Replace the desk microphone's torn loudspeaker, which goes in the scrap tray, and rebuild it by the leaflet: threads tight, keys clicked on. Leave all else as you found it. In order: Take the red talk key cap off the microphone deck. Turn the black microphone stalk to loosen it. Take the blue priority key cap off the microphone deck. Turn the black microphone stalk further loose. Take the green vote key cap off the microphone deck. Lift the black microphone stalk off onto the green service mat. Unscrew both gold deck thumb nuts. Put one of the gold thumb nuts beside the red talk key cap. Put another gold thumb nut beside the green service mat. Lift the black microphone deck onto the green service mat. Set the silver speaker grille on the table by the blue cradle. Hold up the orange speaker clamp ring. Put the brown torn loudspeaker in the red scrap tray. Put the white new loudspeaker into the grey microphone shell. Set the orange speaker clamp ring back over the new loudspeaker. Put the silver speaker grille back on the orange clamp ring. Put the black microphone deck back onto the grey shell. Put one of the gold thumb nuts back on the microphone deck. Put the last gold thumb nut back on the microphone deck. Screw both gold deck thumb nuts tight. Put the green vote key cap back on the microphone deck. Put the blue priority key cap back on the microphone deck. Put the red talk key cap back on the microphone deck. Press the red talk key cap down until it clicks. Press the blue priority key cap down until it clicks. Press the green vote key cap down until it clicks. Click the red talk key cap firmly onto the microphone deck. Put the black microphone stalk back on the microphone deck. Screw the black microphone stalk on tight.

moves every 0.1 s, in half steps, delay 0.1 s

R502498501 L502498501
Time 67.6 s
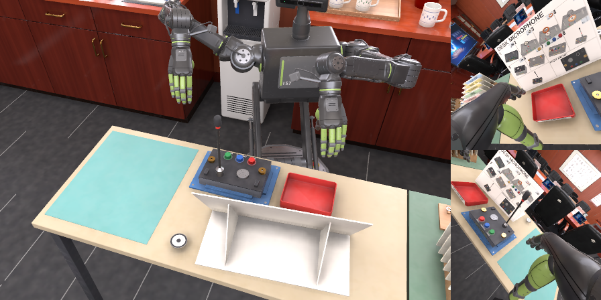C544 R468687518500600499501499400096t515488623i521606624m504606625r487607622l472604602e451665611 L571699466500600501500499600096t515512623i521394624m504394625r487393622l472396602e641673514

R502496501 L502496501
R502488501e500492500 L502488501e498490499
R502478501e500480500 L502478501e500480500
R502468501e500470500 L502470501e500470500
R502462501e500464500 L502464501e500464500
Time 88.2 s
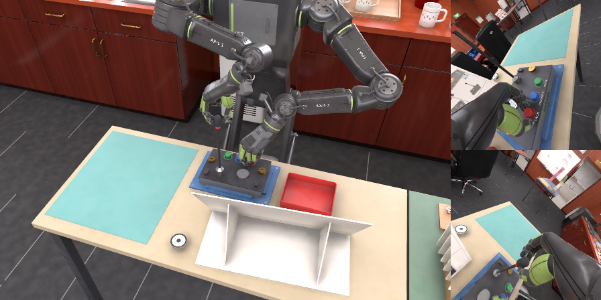C544 R494678466501600501401501513018t515530624i524563625m506563626r490540566l478539560e463619513 L520732481500600501590499544018t515470624i523437625m506437625r490459566l479461560e618673491

Rt500501500i500499500m500499500 Lt501491498i500503499m500503498r500500499l500500498
R500498504500498500500t501508498i499497499m500496498r500500499l501500499 Lt502482495i499507498m500507497r500500497
R500498504500466500500t501516494i499494497m500493496r500500497l501500497 Lt501482494i498507497m500508496l501500497
R498498504498426499500t502522492i498490496m500489495e462462520 Lt501483494i498508497m500509496r500500497
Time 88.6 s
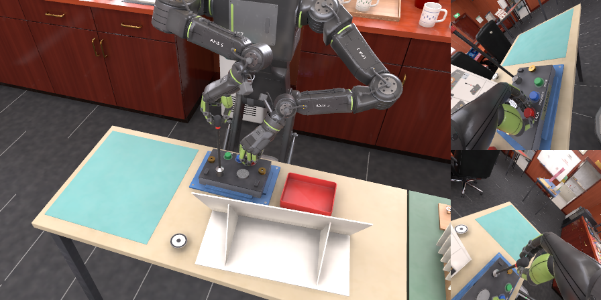C544 R494678467501600501400500509015t515532625i524562626m506561626r490540566l479539560e463619513 L520732481500600501590499544014t516468624i524439625m506439625r490459564l478461558e618673491

R496498503498402499500i498489496m500490495r500500497l501500497e446452530 Li498509497r500500497l501499497
R498496504500394500500t500519493r500500497l501500497 Lt501483494r500500497
R498496504500390500500r500500497 Lr500500497l500500498
R498496504501390498500t499519493r500500497l500500498 Lt501482494m499510496r500500497l500500498
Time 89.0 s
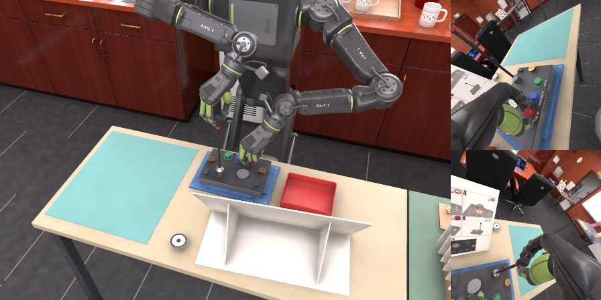C544 R493678467500600501421500439013t517533624i524562625m506560625r490540562l479539556e451612518 L520732481500600501590499544014t515468624i523439625m507439625r490459561l479460555e618673491

R498496504501390498500r500500497l500500498 Lt501481494l500500498
R500496504498390499500 Li499509497r500499497l500499498
R500496504498394499500t498519493r500501497l500501498e422526547 Lt501480493l500499498
R500498504501400498500e446504543
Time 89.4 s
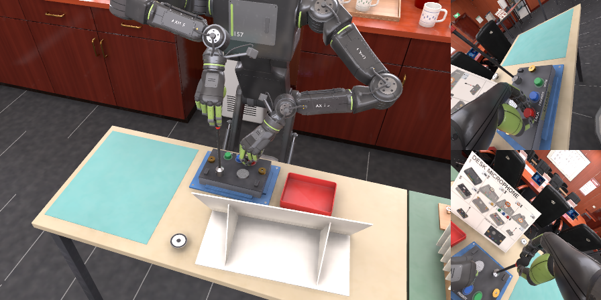C544 R493677467500600500492500400013t517533624i524562625m506560625r491540559l479539553e431615528 L520732481500600501590499544014t515469624i524440625m506440624r490459558l479459552e618673491

R500498504501408498500e466494535 Lr499499499l500499499
R500496504501418498500 L499496502
R500496504501426498500r499501499l500501499 L499494502
R499496502501428498500 L499494502
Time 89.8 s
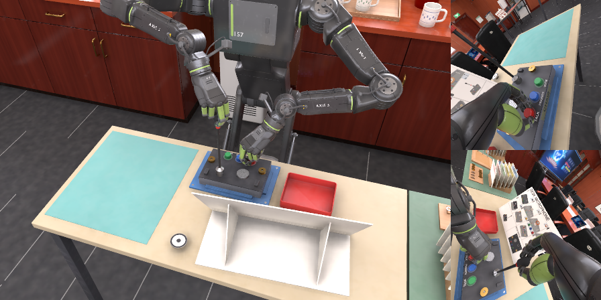C544 R493677467500600500555500417013t515533624i524561625m506561625r491541557l479540552e422617535 L520732481500600501590499544013t515468624i524440625m506440625r490458556l478458551e618673491

R499496502501424498500 L499494502
R498496504500422500500t501519493r500502499l500501499 L499492502
R500496504500416500500e524548467 L499490502
R501496503500408500500 L499490502
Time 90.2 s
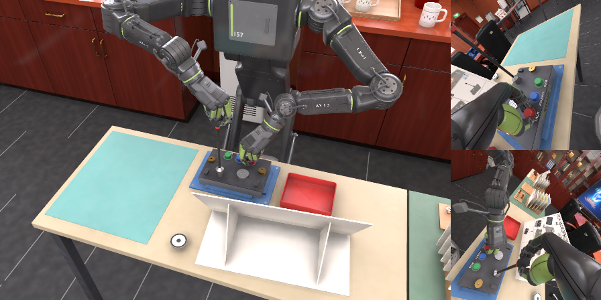C544 R493678466500600500588500453013t515533624i524561625m506561625r490542556l478541551e421628532 L520732481500600501590499544013t515468624i524440625m506439625r490458556l478458551e618673491

R501496503500400500500 L501494503
R499496502500392500500e587516437
R501496503500388500500
R501496503500388500500
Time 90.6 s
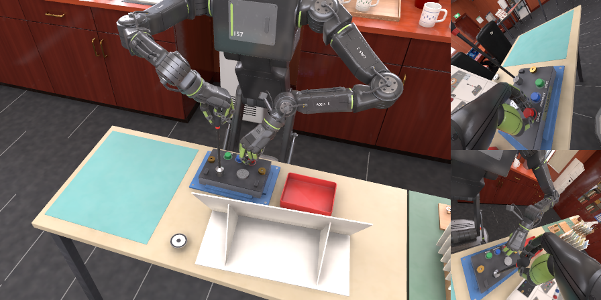C544 R493678466500600500597500525013t514533624i524561625m506561625r490543556l478542550e434635521 L520731481500600501590499544013t515468624i524440625m506439625r490458556l478458551e619672491

R500496504499400502500t501511497i499495499m500494498e611488457
R500496504499422502500t500501500i500499500m500499500
R500496504499448502500t500498500i500502500m500503500
R498496504499476502500t499497500i500504500m500505500
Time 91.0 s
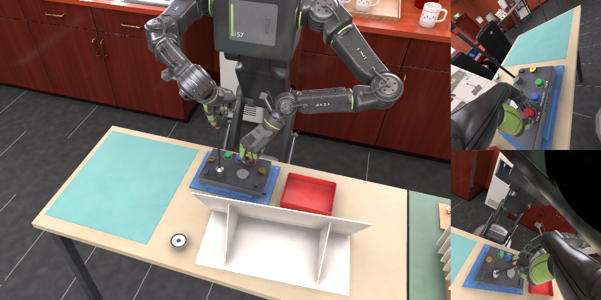C544 R493678466501600501552499586015t516531625i524561625m506561626r490543556l478542550e455634512 L520731481500600501590499544013t515468624i524440625m506439625r490458556l478458551e618672491

Rt499495500i500507500m500508500r500499502l500499501
Rt499495499r500498504l500499503
Rt500496500l501498506
Rr500499506l500499504
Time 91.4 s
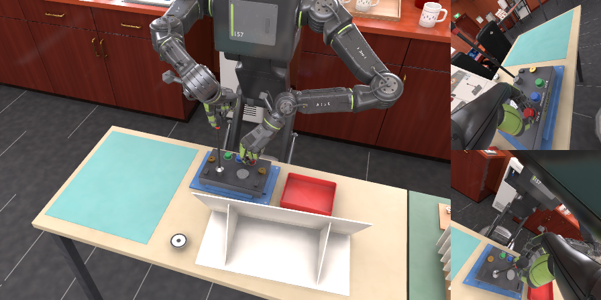C544 R493677466501600501546499589028t514526624i524568625m506568625r490541558l478541552e459634511 L520731481500600501590499544013t515468624i524440625m506439625r490458556l478458551e618672491

R498498504499506502500 Lt501482494m500508497r500499499
R497500505499540502500r500500504l500500502e456500513 L499496502t501484495i498507498
R497500505498582499500r500500502 L499494502t501485496m500507498
R496498505498606499500r500500502e386506544 L496486503t501486496i499506498m500507497
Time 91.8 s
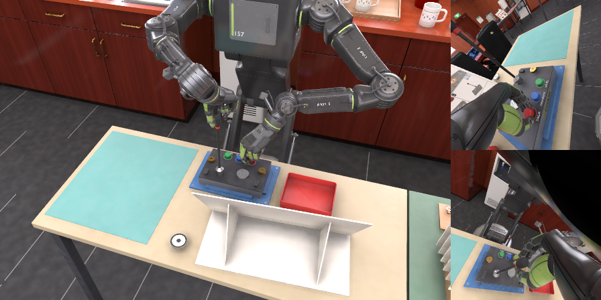C544 R493678466499600500564500577030t515524624i524569625m506569625r490541564l478540557e455634512 L521730481500600501590500544014t515468624i524440625m506439625r490457556l478458551e618672491

R496498505501614498500r500500502l500500502e387496557 L498478504t501487496
R497496505501618498500 L508472497t501488496m500507497
R501496507498618499500l501500501 L521476488m500506497
R502496505498606499500e435458558 L534484479i499505498
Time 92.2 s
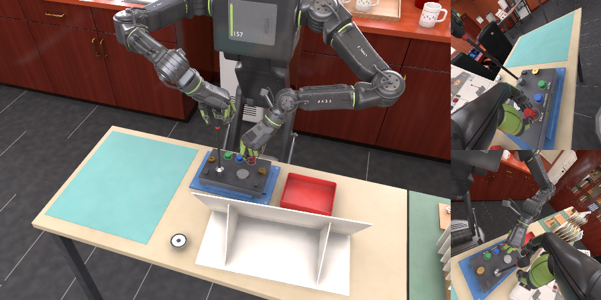C544 R492678466499600501600501502030t515524624i524569625m506569625r490541566l478540559e431633523 L521726480500600501590499544014t515469624i524440625m506439625r490457556l478458551e619670491

R503498504499594497500l501499501 L541494473
R503498504499584497500e481436535 L546498469
R501498503499576497500 L549498466
R498498504498572499500 L552498465
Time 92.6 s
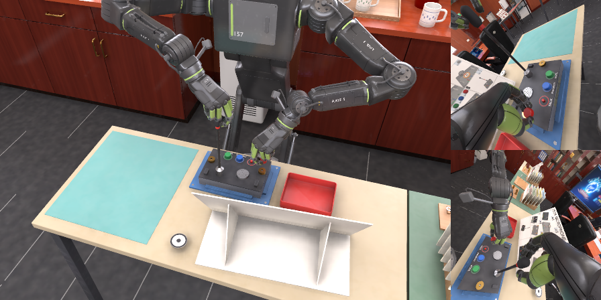C544 R493677466500600500578500438030t515524624i524569625m506569625r490541566l479539560e422621534 L531725474500600501590500544014t515468624i524440625m506439625r490457556l478458551e627665493

R500498504500570500500 L552498465
R503498504500570500500 L556498462
R501498503500572500500e524482487 L559500459
R501496503500572500500e514520476 L563498457
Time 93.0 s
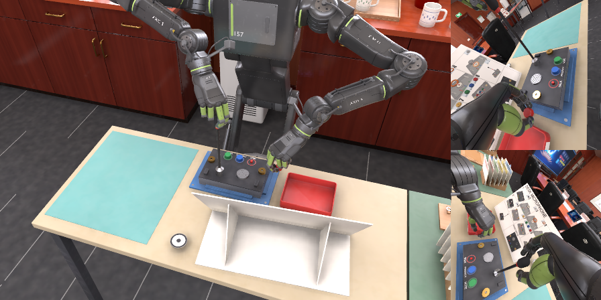C544 R493677466500600500543500410030t515524624i524569625m506569625r490541566l479539560e426607536 L541725466500600501590500544014t515468624i524440625m506439625r490457556l478458551e634660498

R500498500498580499500e522534462 L570498449t501489497m500506498
R498498499500598500500 L590498436
R501498503500614500500 L604498430
R503496504499618502500 L608498427
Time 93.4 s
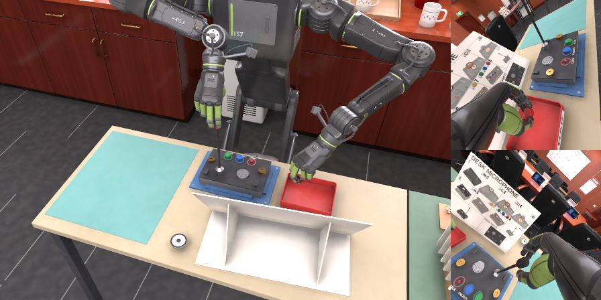C544 R493677466501600500471501404030t515524624i524569625m506569625r490541566l479539560e432611529 L560726452500600501590500544014t515469624i524440625m507439625r490457556l478458551e640654503

R501498503499618502500e601496450 L601508433
R499500502502618501500e604498458 L590520436
R496500503503616499500t500505500i500495500m500495500e590524461 L578534444t502488497
R498498504501612498500e564564459 L566544454i499505499
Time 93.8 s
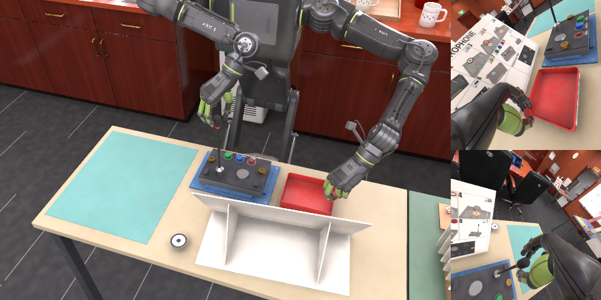C544 R494677466501600499412500452030t515524624i524569625m506569625r490541566l479539560e453609519 L580728438499600501590500544014t515469624i524440625m507439625r490457556l478458551e642654505

R498498504500588500500t500505500i500495500m500495500 L549550466
R497500505502544501500t500505500i500495500m500494500 L532550480
Rt500504500i500495500m500494500 L517542492
Rt500504500i500494500m500500499 L506528501
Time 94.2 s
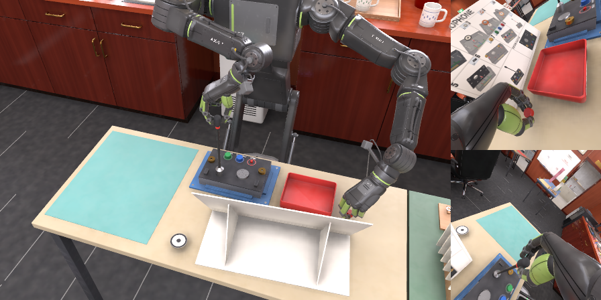C544 R493677466500600500401500512018t515530624i524563626m506564626r490541566l479539560e462618513 L591739429499600501590500544014t515468624i524439625m507439625r490457556l478458551e638660502

R500498504t500501500i500499500m500498499 L499516502t501494498i499503499m500503499
Rt500506498i499497499m500496498r500500499l500500499 L499506502t500499500i500501500m500501500
Rt501510497i499495498m500493498r500500497l500500497 L497500501t500502500i500498500m500498500
Rm500494498l501500497 Lt500504500i500496500m500496500
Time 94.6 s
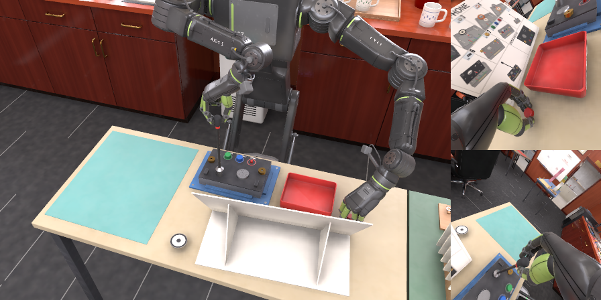C544 R494677466500600500401500512015t515531625i524561626m506562625r490541566l479539559e462618513 L592744429500600501590500544016t516469624i524439625m507439625r490457556l478458551e636663501

Ri499495498r500500497 Lt500506500i500493500m500493500r500501502l500501501
Rr500500497l501501497 Lt499507500i500493500m500493500r500501504l501502503
Lt499506500i499493500l500501503
R499498502500492500500r500500497 L500496504t499505500i499495500m500497500r500501506l501501505
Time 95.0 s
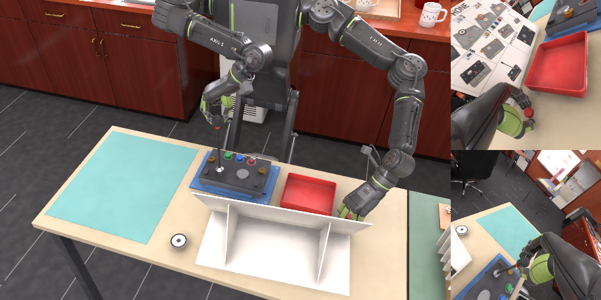C544 R494677466500600500401500512014t515532624i524561625m507561625r490540562l479540555e462618513 L592744429500600501590500544028t515475624i524432625m507432625r490458558l478460553e636663501

R498498504500456500500r500500497l500500498e473502505 L498482504
R500498504498418499500e455468521 L496464505t500499500i500501500r500500504l500500503
R498498504498398499500t500510497i499494498r500501497l500500498e444450533 L487444509t500497500m500501500r500500502l500500502e514470504
R497498505500390500500t500511497i499493498m500493498l500501498 L476434518i500503500r500500502l500500502e517464506
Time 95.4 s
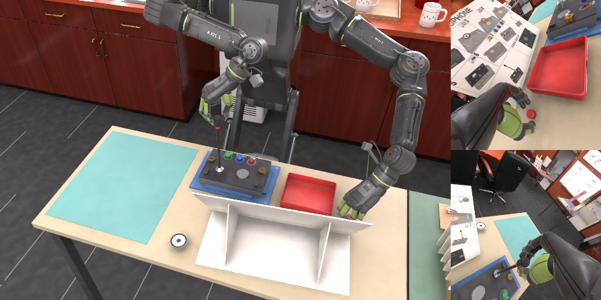C544 R494677466501600499405500470014t516532624i524561625m506561625r490540559l479540553e457615515 L592739429500600501590500544033t515478624i523429625m507430625r490459564l478460557e637661502

R500498504502390501500t500512496e415500535 L460434528
R500498504500390500500i498493498r499501499 L442444539
R499498506501390498500l500501499e407518547 L427464552r500501501l501501501
R499498506501392498500 L417482558
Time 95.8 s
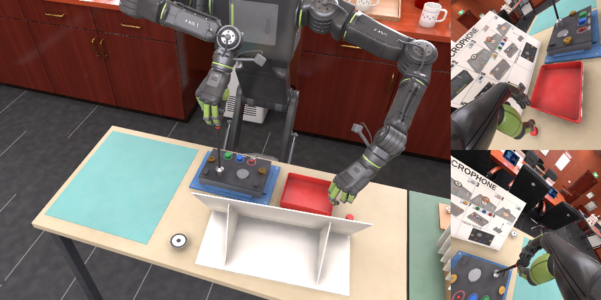C544 R493677466500600500458500409013t516533624i524561626m507561626r490542557l479541551e439612524 L582727436500600501590500544029t515475624i523431625m507431625r490459565l478460559e642654504

R499498506500398500500r500501499e430524544 L414494561
R499500506501404498500e452502541 L412496560
R497500505501414498500e468498531 L417496558
R498498504501422498500 L421496555
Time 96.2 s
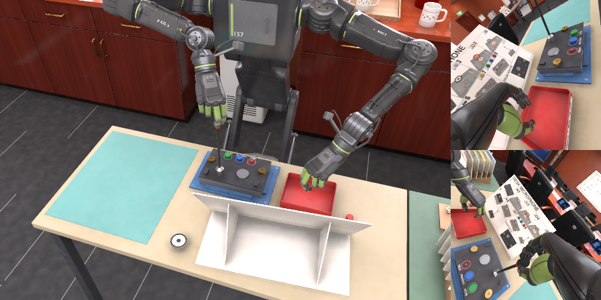C544 R493677467500600500524500403013t516533624i524561626m507561626r490542556l478542551e424615533 L565726447500600501590499544029t515475624i523431625m507431625r490460566l479461560e641653504

R498500504501426498500 L423498554
R498500504501426498500 L423498554
R498498504501424498500 L424498553
R498498504500422500500 L423498554e462520469
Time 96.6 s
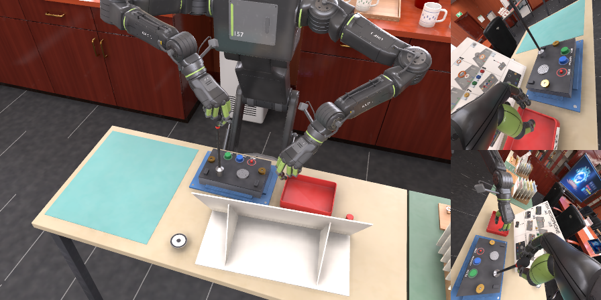C544 R493677466500600500578500437014t515532624i524561626m507561626r490543556l478542551e420622535 L547726460500600501590499544029t515475624i523431625m507431625r490460566l479461560e637656499

R498498504500416500500 L417498558
R498498504500406500500e551536449 L411496562
R496498503500396500500 L410498564
R496498503500392500500 L414496559
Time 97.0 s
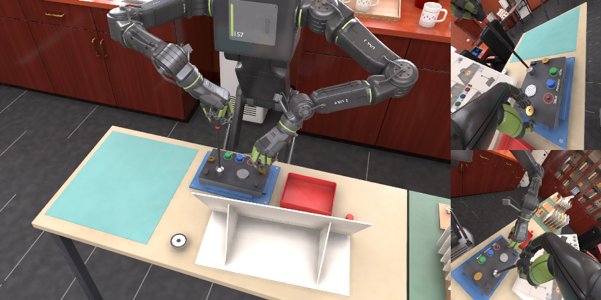C544 R493677466500600500600500499014t515532624i524561626m507561626r490543556l478542551e426633527 L528726473500600501590499544029t515475624i523431625m507431625r490460566l479461560e627663492

R496498503499390502500e605504437 L425498551
R499498502499390502500t499511497 L437500543
R499498502499404502500t500505499i500497499m500497499 L456504532
R498498504499426502500t500499500i500501500m500501500e586488472 L472508522
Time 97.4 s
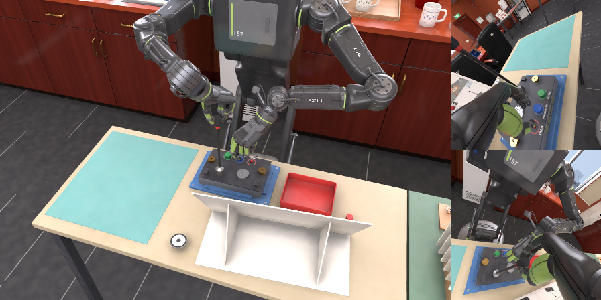C544 R493677466501600500569499572014t516532624i524561626m507561626r490543556l478542551e447635515 L513726483500600501590499544029t515475624i523431625m507431625r490460566l479461560e613671487

R496498503501454503500t500498500i500503500m500503500 L486506511
Rt499496500i500505500m500505500
R496498503499496502500t499493500i500508500m500508500r500499502l500499502
Ri500506500m500506500r500499504l500499503 L496498503
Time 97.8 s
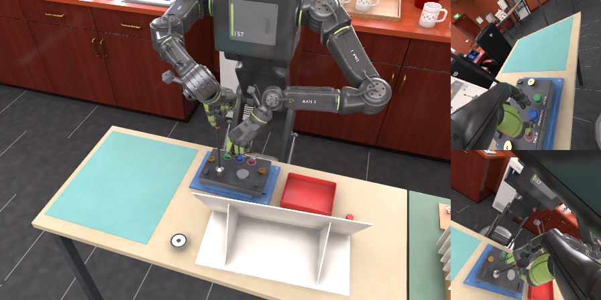C544 R493677466501600501546499589019t516530624i524563626m507564626r490543556l478542551e459633511 L511727485500600501590499544029t515475624i523431625m507431625r490460566l479461560e609673487

Rt500497500i500503500r500497505l501498506
R500498504m500500499r500499506l500500504
Rl500500502
Rr500501503l500500502
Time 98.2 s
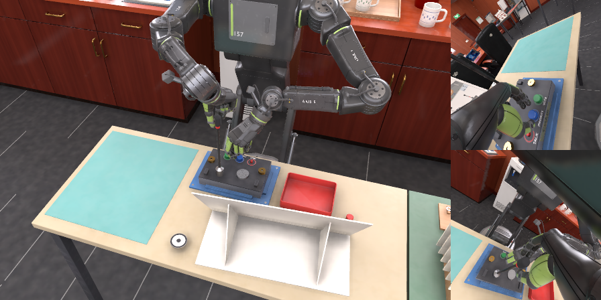C544 R493677466500600500546500589030t515524624i524569626m507569626r490540561l479540556e459633511 L510727485500600501590499544029t515475624i523431625m507431625r490460566l479461560e609674487

Rr500500502
Rr500500502
Rl500500502
R497500505500528500500r500500501 L499502502
R497500505500572500500e423502523 L499506502
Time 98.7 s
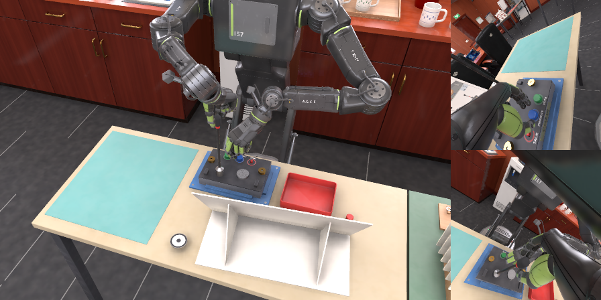C544 R493677466500600500546500589030t515524624i524569626m507569625r490540565l478540558e459633511 L510727485500600501590499544029t515475624i523431625m507431625r490460566l479461560e609674487

R496498505498602499500l501499501 L498512504
R495496506498614499500 L498518504m500501500
R499496506499616497500e392496560 L498518504t500496500i500504500m500505500
R502496505499618497500 L499514502
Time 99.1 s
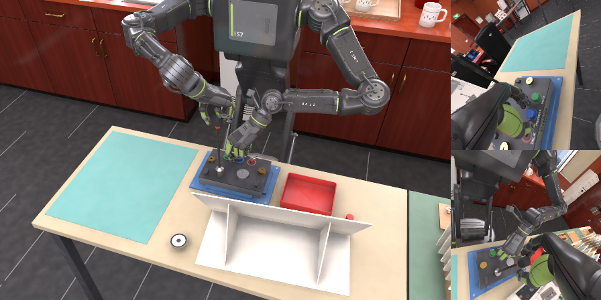C544 R492678466499600500595501530030t515524624i524569626m507569625r490540566l479539560e438634519 L510731485500600501590499544029t515475624i523431625m507431625r490460566l479461560e609675487

R502496505499610497500e426464562 L502508501t500496500i500504500m500505500
R504496506499596497500e454444551 Lt500496500i500504500m500505500
R503498504499586497500 Lt500496500i500504500m500505500
R503498504498578499500e496432527 Lt500496500i500504500m500505500
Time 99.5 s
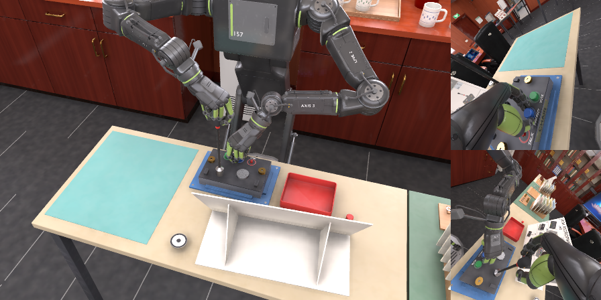C544 R492677467500600500589500454030t515524624i524569626m507569625r490540566l479539560e422626532 L510732485500600501590499544018t515471624i523437625m507437626r490460566l479461560e609676488

R501498503500572500500 Lt500501500i500505500m500500499
R501498503500570500500 L501500503t500495499i500501500m499503499l500500499
R503498504500570500500 Lt501488496i499504498m499506497r500500497l500500498
R503496504500572500500e528468491 Lt502483495i499505498m499508497l501500497
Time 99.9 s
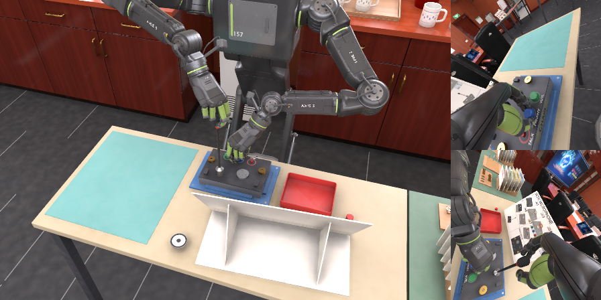C544 R492677467500600500552500415030t515524624i524569626m507569625r490540566l479539560e424610536 L510732485500600501590499544017t515470624i524439626m506438625r490460566l479461559e609676488

R504496502498572499500e517508479 Lt501486496m500507497r500500497
R503498499498576499500e519532465 Lr500500497l501499497
R500498500500594500500 L499496502t501488497i499506498r500500497
R500498500500610500500 L499494502r500500497l500500498
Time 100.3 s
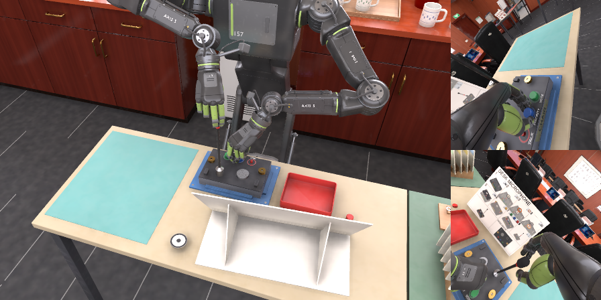C544 R493677467501600500498500400030t515524624i524569626m507569625r490540566l479539560e429609532 L510732485500600501590499544014t515469624i523439625m506439625r490460562l479461556e609676488

R503496499500616500500 L499492502t501487496r500500497l500500498
R504498502500618500500 L499492502
R501500503502620501500e603500456 L499490502t501486496i499506498r500499497l500499498
R500498504502618501500t500505500i500494500m500496500 L499490502t501484495i499507498m500508497l500499498
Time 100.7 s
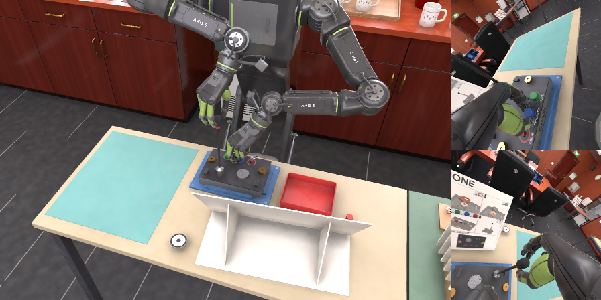C544 R493677466501600499422501438030t515524624i524569626m507569625r490540566l479539560e446608522 L510732485500600501590499544014t515468624i523439625m506439625r490460559l479461553e608676488

R501494503500612500500e569556457
R501496503500596500500t500505500i500494500m500496500e541586460 Lr500499499l500499499
R496502505503558499500t500504500i500494500m500496500 Lt501485495l500499499
Rt500504500i500494500m500495500
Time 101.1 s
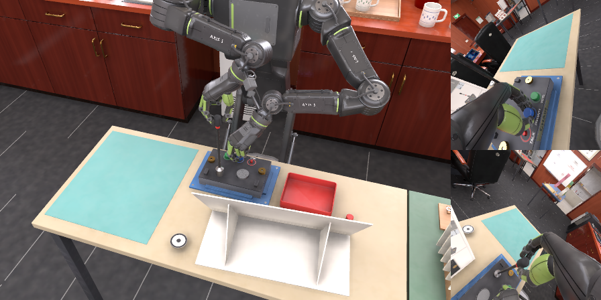C544 R494677466500600499400501509019t515529624i524563626m507565625r490540566l479539560e461617513 L510731484500600501590499544014t515468624i524439625m507439625r490459557l478459552e609675487

Rt500504500i500494500m500495500 Lr499499499
Rt500501499i499498499m499500500
Rt500508498i499495498m499498499r500500499l500500499 Lt500490497i499504499m499506498r499498499
Rt500514496i498492497m499495498r500500497l500500497
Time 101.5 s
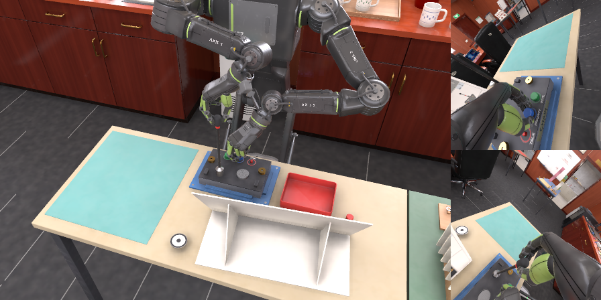C544 R493677466501600499401501512016t516530625i524560626m506562625r490540566l479539560e462619513 L510731485500600501590499544014t515468624i524439625m507439625r490458556l478459551e609675487

Rt501517495i498490497m500493497l501500497 Li499504498
Rm500493497r500500497
R500498504500492500500t501516495i498489497m500492497r500500497l501501497
R500498504500454500500t500515495m500493497 L499496502
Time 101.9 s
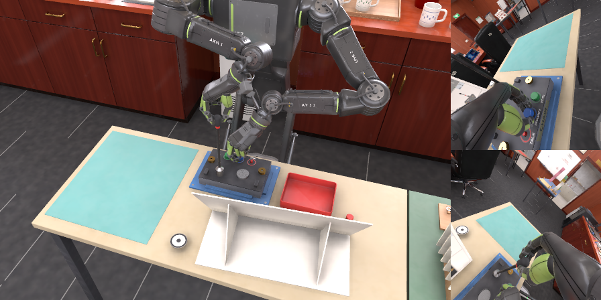C544 R493677466501600500401501512013t516533624i524559626m506562625r490540563l479539557e462620513 L510731484500600501590499544014t515469624i523439625m506439626r490457556l478459551e609675487

R500498504500416500500t500514495i498490496r500500497e458458522 L499492502t500491498m500505498
R499498506500398500500t500513496r500500497l500500498 L498482504
R499498506500392500500i498491497l500500498 L501474503t500492498i499503500m500504498
R499498506500390500500m500494498r500501497l500500498 L511474496
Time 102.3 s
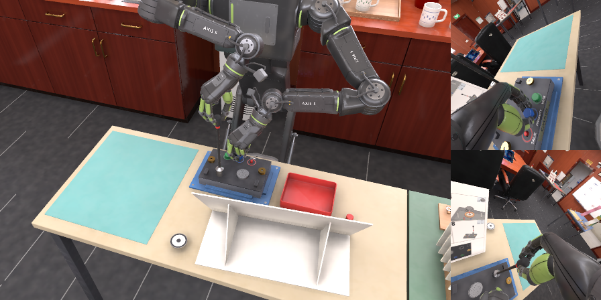C544 R494677466500600500413500451013t516533624i525559626m506561625r491540559l479540554e453613517 L510729485500600501590500544015t515469624i523439625m506439626r489457556l478459551e609675487

R499498506500390500500i498491497l500501498 L522478491
R499498506501390498500t500512496e406516549 L541488484
R497500505501390498500r499501499 L558494476
R497500505500396500500 L567498470
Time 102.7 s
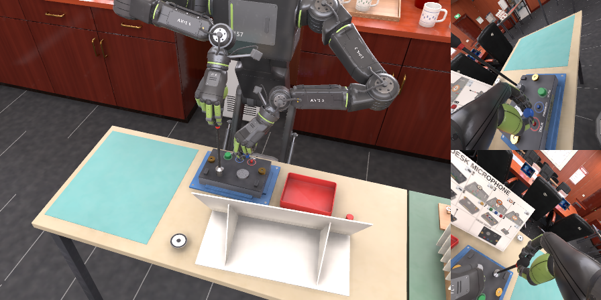C544 R493677466500600501478501403013t516533624i525559626m506562625r491541557l479541551e434614526 L517725481500600501590499544015t515469624i523439625m506439625r489457556l478459551e614671488

R497498505498404499500e442530539 L574498466e560462524
R497500505499412497500r500502499l500501500 L576498465e561456526
R496500505501420498500 L575498467
R496500503501424498500 L574498466
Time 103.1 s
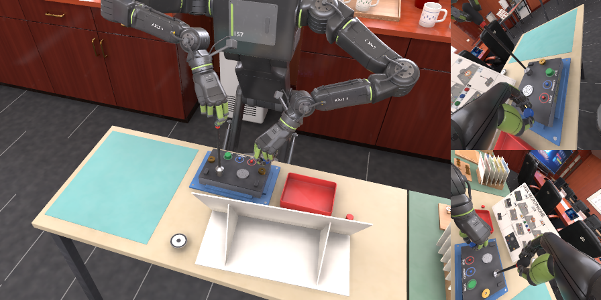C544 R493677467500600500546500411013t516533624i525559626m506562625r490542556l478541551e421620534 L533725473500600501590500544015t515469624i523439625m506439625r489457556l478459551e628663494

R496500503501424498500e494542495 L578498466
R496498503501422498500 L582498463
R496498503500420500500 L585498461
R496500503500412500500e533542463 L591498457
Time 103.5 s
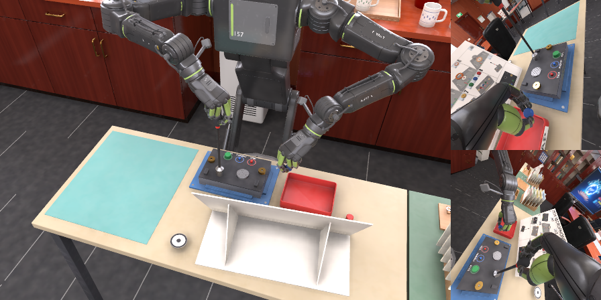C544 R493677466500600500587500451013t515533624i525559626m506562625r490543556l478542551e420628533 L551725465500600501590500544015t515469624i523439625m506439625r489457556l478459551e639655502

R496500503500402500500 L602498453
R497500501500396500500 L607500451
R497500501500392500500e595508434 L605502452
R497500501500390500500 L597512455e509496513
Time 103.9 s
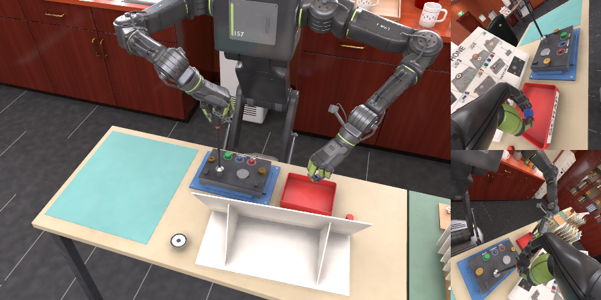C544 R493677466501600500597499523013t515532624i525559626m506561625r490543556l478542551e431636523 L574726454500600501590500544015t515469624i523439625m506439625r489457556l478459551e646649510

R497500501499390502500t500510497i498493498m500495498 L588526460
R497500501499406502500t500504499i499497499m500498499 L576538465
R499500502501432503500t500499500i500501500m500501500e588484473 L560550475t499490497i500504498
R497500501498462504500t500498500i500503500m500503500 L539550483i500505498
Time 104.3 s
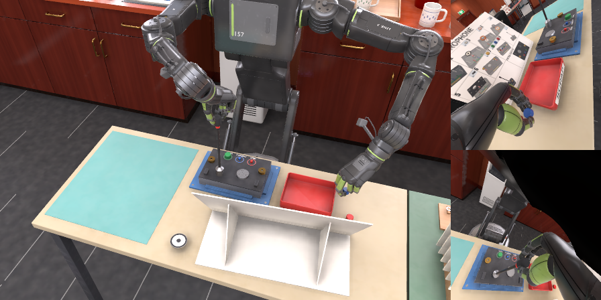C544 R493677466502600501556498583014t516531624i524559626m506561625r490543556l478542551e453635512 L592733445499600501590500544015t515469624i523439625m506439625r489457556l478459551e647650512

R496500503498486504500t499496500i500505500m500505500 L522548491
R496498503499496502500t499493500i500510499m500508500r500498504l500498502 L511536496t501490497i499504499m500505498
Rt499494500i499509499m500505500l501498503 L502522501t501492498i499503499
R498498504t499497500i499505500r500498507l501498506 L499510502t500497499i500501499m500502499
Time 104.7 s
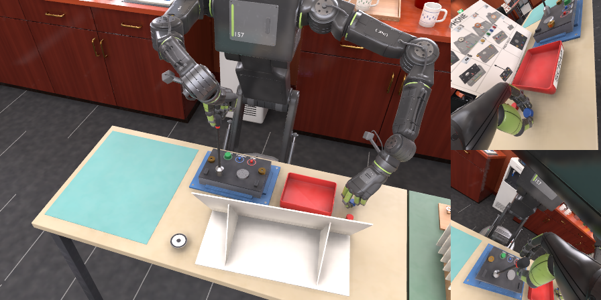C544 R493677466501600501546499589026t516526624i525567625m506568625r490542558l478541552e459633511 L597743442500600501590500544014t514468624i524439625m506438625r489457556l478459551e645655509

L498504504t500501500i500499500m500499500
Ri500499500l500499503 Lt500503500i500497500m500497500
Rr500500502l500500502 Lt500505500i500495500m500495500
Rr500500502l500500502 Lt501506500i500493500m500493500r500502504l500500502
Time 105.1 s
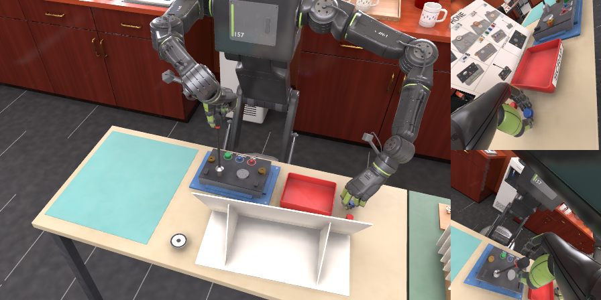C544 R493677466500600500546499589030t515524624i524569625m506569625r490541563l479539557e459633511 L597744442500600501590500544018t514470624i524437625m506436625r489457556l478459551e645655509

Rr500500502 Lt501506500i500495500m500493500r500501503l500501503
R498498504500504500500 Lt501505501i500497501r500502507l501502506
R498498504500536500500 L499486502t501504500m501496500r500500504
R497498505498578499500e416502522 L499472502m501498500r500500504l500500503
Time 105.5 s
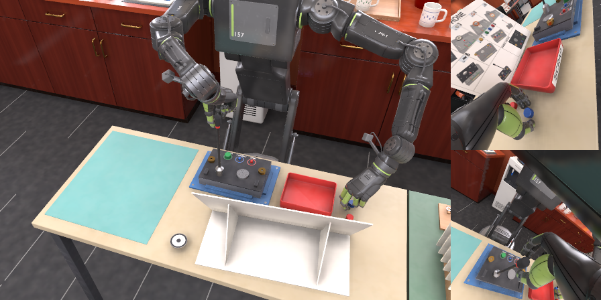C544 R493677466500600500550500586030t515524624i524569625m506569625r490541565l479539559e459633511 L597744442500600501590500544031t514476624i524431625m506430625r490459561l478460555e645655509

R497498507498604499500 L488452506500502500500t501499500m500501500r500500502l500500502
R497496507500616500500e386498554 L477436511500504500500t500498500m500503500r500500502
R498498508500620500500e396488561 L465432519500504500500r500500502
R501496507498618499500e408476567 L450438525500506500500l501500501
